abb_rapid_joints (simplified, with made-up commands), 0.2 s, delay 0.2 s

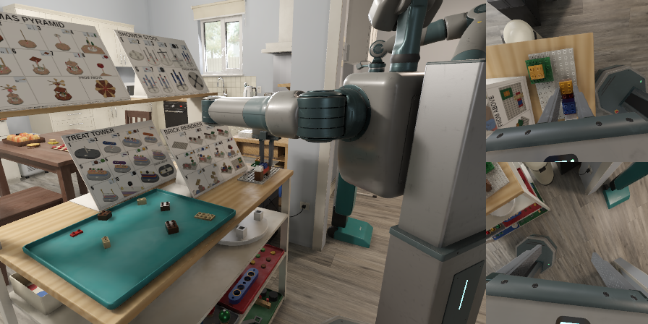R joints -15 130 21 118 126 -74 36, 460 -390 305, 0 0 -100, 0 -100 0, 128. L joints 87 19 -92 86 87 -86 15, 650 47 65, 0 0 -100, -79 -61 0, 31. Torso joints 674. Base. Camera -431 671 458, 87 -40 -30, -42 -91 -1
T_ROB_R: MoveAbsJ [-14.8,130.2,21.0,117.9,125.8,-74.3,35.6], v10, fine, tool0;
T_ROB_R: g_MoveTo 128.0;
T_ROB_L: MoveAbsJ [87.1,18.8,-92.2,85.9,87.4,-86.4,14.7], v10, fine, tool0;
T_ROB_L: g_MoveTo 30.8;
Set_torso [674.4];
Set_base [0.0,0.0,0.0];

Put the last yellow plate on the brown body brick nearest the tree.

T_ROB_R: MoveAbsJ [-14.8,130.2,21.0,117.9,125.8,-74.2,35.6], v10, fine, tool0;
T_ROB_L: MoveAbsJ [87.2,18.6,-92.1,85.7,87.5,-86.6,14.7], v10, fine, tool0;
T_ROB_L: g_MoveTo 43.8;
